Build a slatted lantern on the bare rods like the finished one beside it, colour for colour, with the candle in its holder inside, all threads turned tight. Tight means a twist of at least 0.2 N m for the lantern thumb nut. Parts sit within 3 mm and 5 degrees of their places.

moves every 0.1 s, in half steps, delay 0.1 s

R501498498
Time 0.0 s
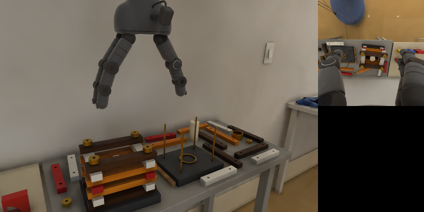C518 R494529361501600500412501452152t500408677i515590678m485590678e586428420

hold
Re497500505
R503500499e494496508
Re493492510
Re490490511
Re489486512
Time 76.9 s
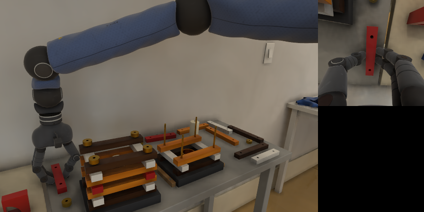C518 R423609402500600500415500447023t500475677i515521678m485521679e525484416

R501496498t500525489i500483493m500482492
R499480497t500523490
R501460498t500524490i500482493m500481493
R504432497e502462496
R505410498e505444496
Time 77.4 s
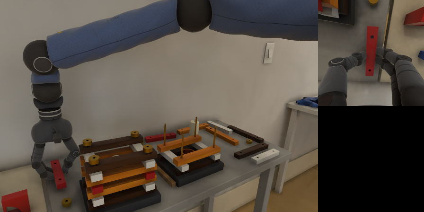C518 R423601402500600500415500447020t500478675i515520677m485520678e526479417

R510396498
R516390499
R521390499e518428500
R525392499t500522491m500482493e522412493
R542404501e534422508
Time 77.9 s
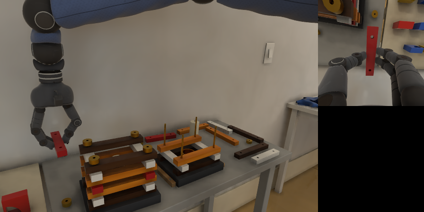C518 R427575403499600500415499447020t500478675i515520677m485520678e532463419

R564422506501500498500
R588456512
R604484513
R608498513e576490566
R609500511499500497500e577488560
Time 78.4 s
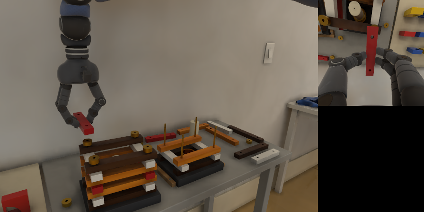C518 R451562406499600501415500447020t500478676i515520677m485520678e553446434

R610500509
R609498511
R610500514
R610500514e582498547
R611500512e584498543
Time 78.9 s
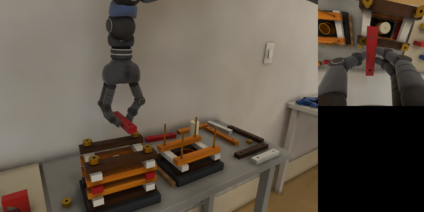C518 R478562409499600501415500447020t500478676i515520677m485520678e572444447

R609500511e585498540
R603504510e580506537
R594508510
R572510508500500496500
R547506504
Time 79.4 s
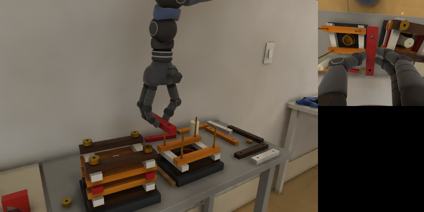C518 R506563413500600500415500447020t500478676i515520677m485520678e596444457

R521502499501500498500
hold
hold
hold
R512500504
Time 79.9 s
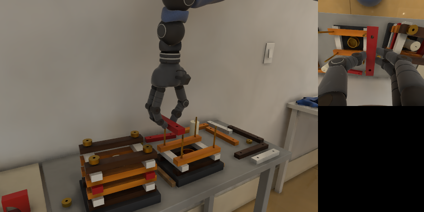C518 R510564413501600501415501447020t500478676i515520677m485520678e600444459

R523506512
R526510516
R520510513
R511512506e512508506
R504514497
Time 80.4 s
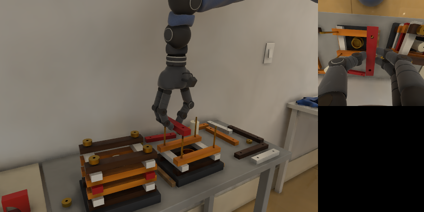C518 R515567417501600501415501447020t500478676i515520677m485520678e606447461

R500520496
R499528497
R503538499498500504500
R503546499496500507500
R503558499e508540515
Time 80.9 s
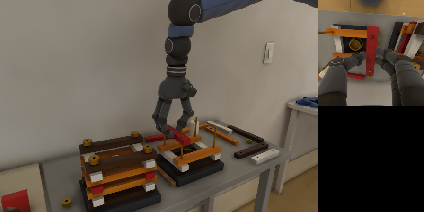C518 R515575417499600500415499447020t500478676i515520677m485520678e605451463

R501562498t500517494i500487496m500486495
R499550497t500506498i500495498m500495498
R502532496t500499500i500501500m500501500
R502512496t500498500i500502500m500502500
Rt500497500i500503500m500503500
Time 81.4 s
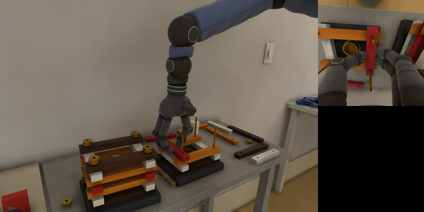C518 R515588417498600499415498447023t500476676i515522678m485522678e604460465

Rt500497500i500503500m500503500
hold
R498494499t500499500i500502500m500503500
R498482499t500499500i500502500
R500464500500498500500
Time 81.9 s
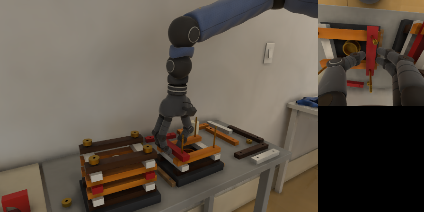C518 R515588417498600499415498447030t500473676i515525678m485526678e604460465

R500440504500494500500t500499500e518468496
R500420513501488498500e522452491
R496408525502480496500e522446489
R493412539502472496500e518452487
R488440563505456496500e511460488
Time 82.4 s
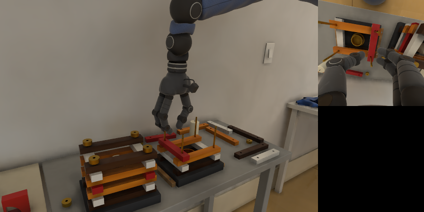C518 R515569422499600499422499437032t500472676i515526678m485527678e609450463

R486478583508442493500
R486502592510436494500
R485518589511438497500
R487540581511444497500e486512502
R489562573510448498500e482522504
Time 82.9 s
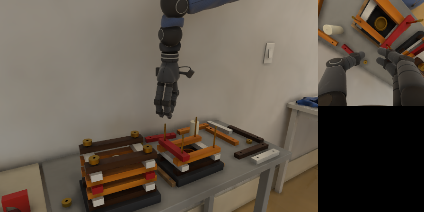C518 R511567445502600505465506406032t500472676i515526678m485527678e609444461

R489572569510450498500
R490574567509452500500
R490574567510452503500e501560521
R492574568510452503500e510572525
R492570563510454503500e514578525
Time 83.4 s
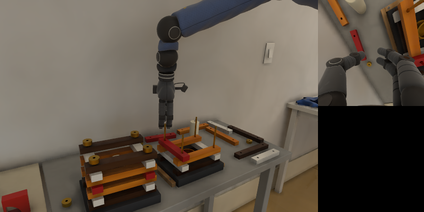C518 R508587464499599512511512401032t500472676i515526678m485527678e606452464

R493562557510460503500e519574524
R496548543507470504500
R495530527505480503500
R499512511504490502500
hold
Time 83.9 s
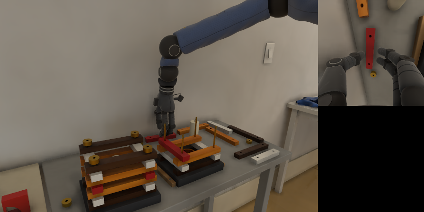C518 R507601477494599516539517409032t500472676i515526678m485527678e609466468

hold
hold
R499512497e505530507
R499524497e503554511
R501530498
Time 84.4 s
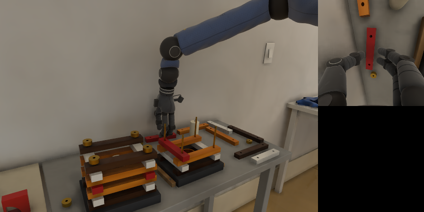C518 R507602477493598516539518410032t500472676i515526678m485527678e609469469

R500522496
R505510482
R510500472
R514498469
R513496471t500499501
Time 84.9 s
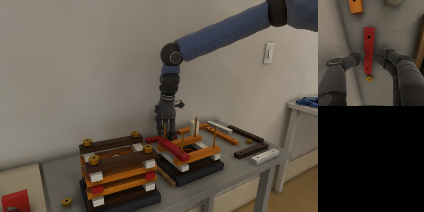C518 R508607474493598517539518410032t500472676i515526678m485527678e610474470

R508488480
R501478494498500499500
R496476507488500496500
R494482512478500491500t500501500
R493488514478500491500
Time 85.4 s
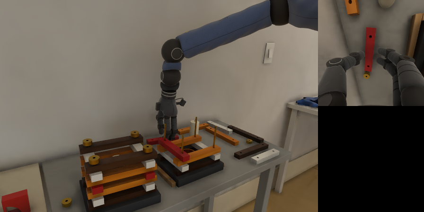C518 R509603472496600508539509409033t500471677i515526678m485527678e611473470

R494494511484500492500
R498496504491500495500
R498496499
hold
hold
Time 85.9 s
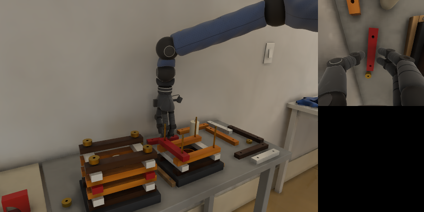C518 R508603474500600500540500408032t500472677i515526678m485527678e608474469

R500510496500502500500
R500522496500504500500t500505499i500497500m500496500e491514500
R500526496t500506499i500496500m500495500
R500520496t500506500m500495500
R502512496t500504500i500496500m500495500
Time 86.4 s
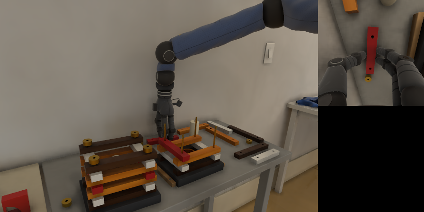C518 R508608473500600500538500407025t500476676i515524678m485523678e607476469

Rt500499500i500496500m500499500
Rt500501499i500500501
Rt500512496i500493498m500491497
R501496498t500523491i500486495m500484494
R502480496t500526488i500481492m500480492
R505460494500496500500t500523490i500482493m500481493
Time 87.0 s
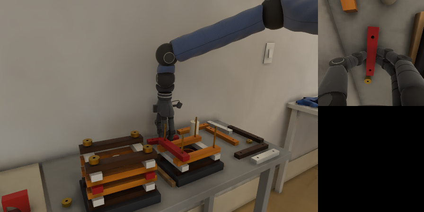C518 R508609473500600500538500407021t500479676i515522678m485522678e607477469

R515434485500482500500t500521491
R526414475500468500500t500520492
R539404464500454500500i500483494m500482494e540438496
R548406459501444498500
R550406456501442498500
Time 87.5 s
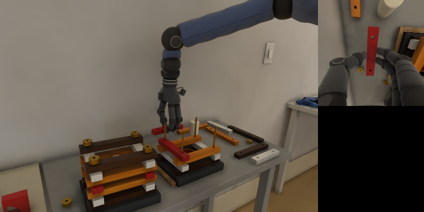C518 R515589468499600500562501421020t500479676i515522678m485522678e618462469

R550406456500440500500t500519493i500484494m500483494
R550408456500438500500t500518493
R555416454499436497500i500485494m500484494e553450489
R558442449499432497500e550462490
R561470448501430498500e552482495
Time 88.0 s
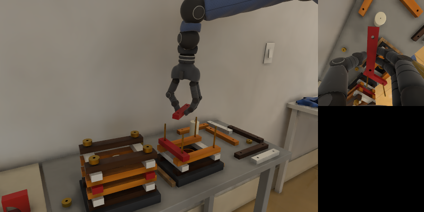C518 R528567457499600501593502463020t500479676i515522678m485522678e632450467

R562490449501428498500e553494498
R560496450499428497500e550496499
R558498449499430497500e547502500
R554496451498436499500e546504499
R542496463498450499500
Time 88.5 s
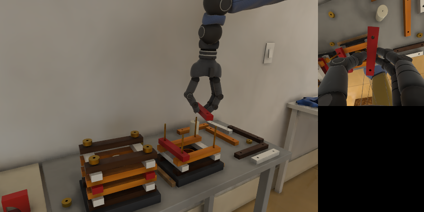C518 R545564443499600500594501534020t500479676i515522678m485522678e649447465

R529498474501468498500
R515498485501484498500
hold
R501498498498500499500
R501498498
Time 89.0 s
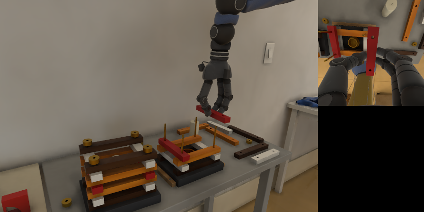C518 R551564438499600500584501553020t500479676i515522678m485522678e651447465

R497498496t500517494
R488500489
R480504483
R474508480i500486495m500485495
R476512481
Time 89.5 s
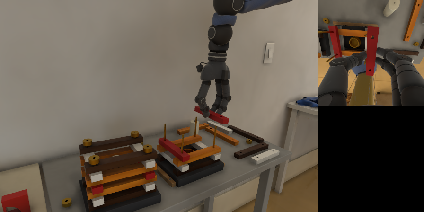C518 R548565436499600500585501553020t500478676i515521678m485521678e646447466

R484512487
R494512495i500487495
R501518498
R501528498e497514505
R499538497503500499500
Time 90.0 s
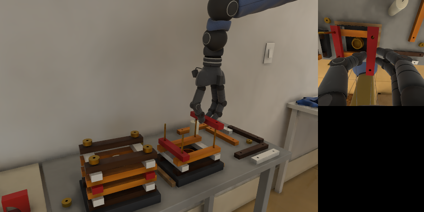C518 R545569435499600499585501553020t500479676i515521678m485521678e643449466

R498548495505500496500
R498560495
R499562497501500498500t500513496i500490497m500489497
R501550498t500504499i500497499m500496499e483528507
R502530496t500499500i500501500m500501500
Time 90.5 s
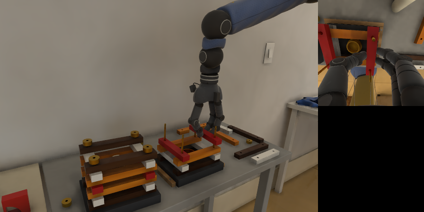C518 R545584434502600501585498553020t500478677i515522677m485521678e635455468

R500512496t500498500i500502500m500502500
Rt500497500i500503500m500503500
Rt500496500i500504500m500504500
hold
Rt500497500i500501500
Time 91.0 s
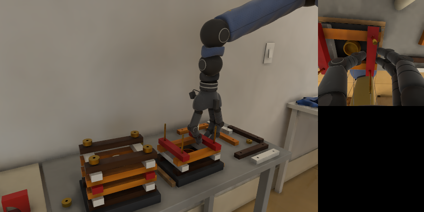C518 R545589434502600501585498553028t500475677i515525678m485525678e634457469

R501494498
R501480498i500501500
R504462502
R509438514i500501500
R518418527e551466488
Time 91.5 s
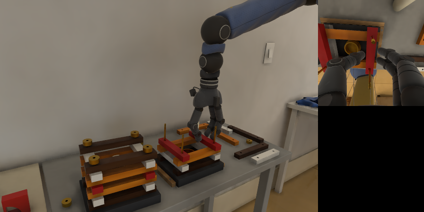C518 R545583435502600501585498553033t500472677i515527678m485527678e638453468

R526410541e567464487
R533420553e571478489
R539472565e564508499
R543528574e557534507
R544560577500502500500e552546509
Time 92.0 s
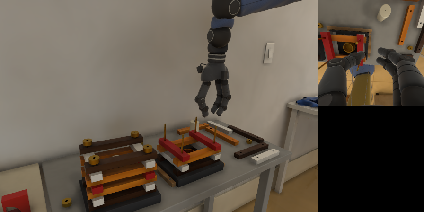C518 R552567448501600501585499553033t500472677i515527678m485527678e653449466

R543564574
R544564572
R545564570
R544564572502500501500
R542564571
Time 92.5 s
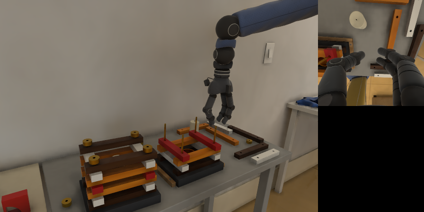C518 R564585468501600500585499553033t500472677i515527678m485527678e665461468

R541562569502502501500e534556504
R538556562e532556503
R530542547e526548502
R518524530e517542502
R509510514502500501500
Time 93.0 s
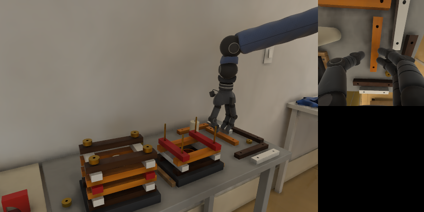C518 R575601486500600499585500552033t500472677i515527678m485527678e673474468

hold
hold
hold
hold
hold
R501508498
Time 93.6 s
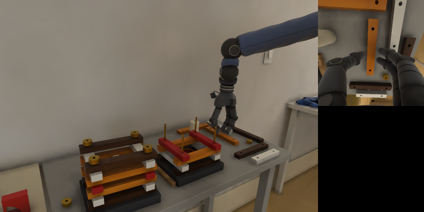C518 R576603488500600500585500552033t500472677i515527678m485527678e675477468

R501520498t500505499i500496500m500495499
R501524498t500506499m500494499
R502522496t500506500i500496500m500494500
R502512496t500505500i500495500m500495500
Rt500499500m500501500
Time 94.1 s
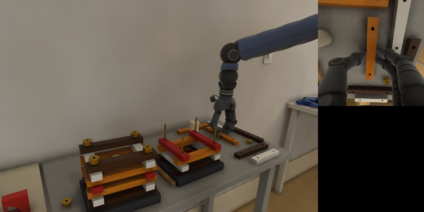C518 R576608488500600500585500552024t500476676i515524678m485523678e673479469

Rt500501500i500501500m500499500
Rt500511496i500493498m500491497
R499494497t500522491i500487495m500484494
R497482496500502500500t500525489i500482493m500480493
R495466493500504500500t500522490m500481493
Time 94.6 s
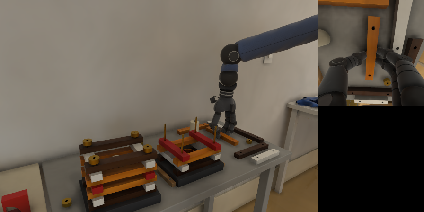C518 R576609488500600500585500552021t500478676i515522678m485522678e674479469

R484444483500514500500t500521491i500483494m500482493
R470428471500524500500i500484494e487476500
R458422460500532500500t500520492m500483494e477468501
R449420456500540500500
R448420453498542499500
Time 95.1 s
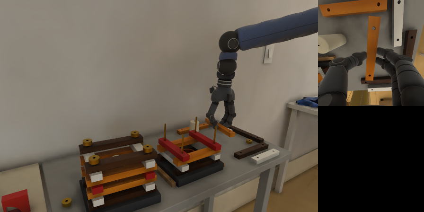C518 R570594483499600500593501537020t500479676i515522678m485521678e672474469

R448422453498542499500
R449422451498542499500e457458500
R447420450500542500500e455438495
R442426447499544502500e447440493
R437438443497550501500e441442492
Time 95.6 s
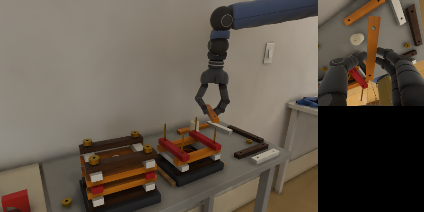C518 R556573471499600501600501497020t500479676i515522678m485521678e661462468

R433460438498556499500e428446492
R426480435500560500500e417466495
R421492430499562502500e417490500
R423496431499562502500e420496499
R430498435499560502500e419500496
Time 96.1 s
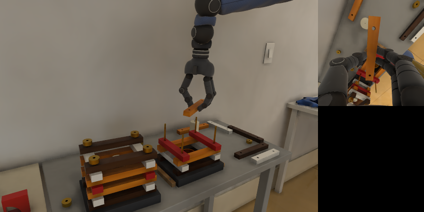C518 R536564454500600501585501447020t500479676i515522678m485521678e640450467

R436496440499554502500e428502496
R451496455499540502500e447504498
R468496470499526502500e467508499
R486496484499512502500t500519493e487506500
R497498494
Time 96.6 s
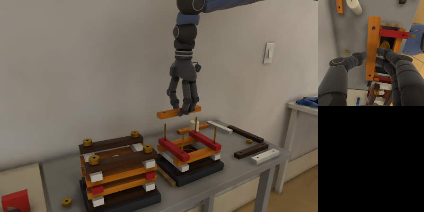C518 R521564441499600501554501416020t500479676i515522678m485521678e622449465

hold
hold
R507500486t500518493i500486495
R514504473m500484494
R514510473
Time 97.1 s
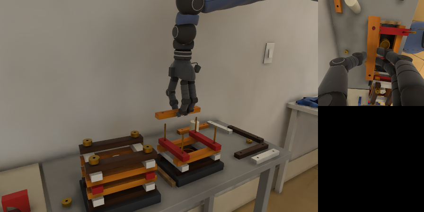C518 R521565440499600501554501416020t500479676i515522678m485521678e622449466

R510512480
R505514487
R501516494
R499524497
R501534498498500499500
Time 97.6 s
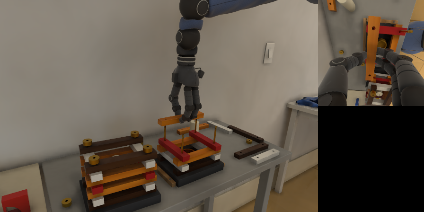C518 R523569436499600501554501416020t500479676i515522678m485521678e622451466

R501548498496500498500e488526505
R500556500495500497500t500513495i500489496m500488496
R498546499t500504499i500496499m500496499
R501532498498500499500t500499500i500501500m500501500
R501512498t500498500i500502500m500502500
